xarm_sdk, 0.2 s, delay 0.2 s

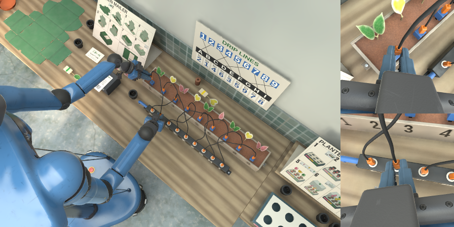R 547 -136 99, 66 22 -72, 33 -95 1, 11. L 672 47 145, 44 -54 -72, -78 -63 0, 11. Base. Camera 184 -508 1510, 27 23 -94, 64 -77 0
right.set_servo_cartesian([546.7, -135.8, 99.4, 179.1, -44.0, 19.6])
right.set_gripper_position(97)
left.set_servo_cartesian([671.7, 47.5, 145.3, 180.0, -43.9, -51.0])
left.set_gripper_position(99)
base.move(0.0, 0.0, 0.0)

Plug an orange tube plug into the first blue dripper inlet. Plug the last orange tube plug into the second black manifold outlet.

right.set_servo_cartesian([550.3, -129.1, 88.9, 180.4, -45.3, 17.5])
right.set_gripper_position(0)
left.set_servo_cartesian([672.5, 44.5, 136.8, 179.2, -45.4, -49.4])
left.set_gripper_position(0)
